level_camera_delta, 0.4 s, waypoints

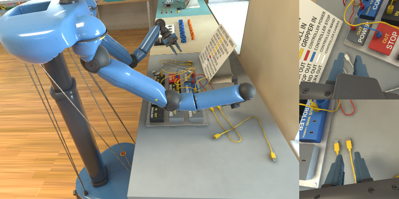R 337 715 875, -10 76 64, 99 -1 17, 25. L 141 627 1359, 50 76 -41, -86 47 -18, 25. Base. Camera 807, -6 60 80, 100 9 0

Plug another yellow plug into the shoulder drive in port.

R498540510499501501500 L500500501 B500500500
